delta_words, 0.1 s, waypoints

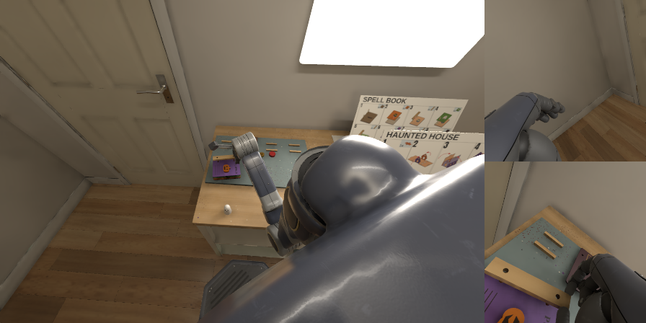R -22 565 468, -7 100 3, -2 -3 100, 7, tips 17 31 106, 18 62 108, 6 44 63, -10 43 56, -22 42 51. L -478 329 -125, -14 93 34, 91 25 -32, 96, tips 15 12 123, 21 -106 124, 4 -106 125, -13 -107 122, -28 -104 102. Base. Head -41 52. Camera 628, 0 78 62, 100 0 0

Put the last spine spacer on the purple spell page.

R down 1 tipaway 0 close 7t500502498i501495498m500500500r500500500l501499501 L right 0 tipaway 0 B500500500 E504500
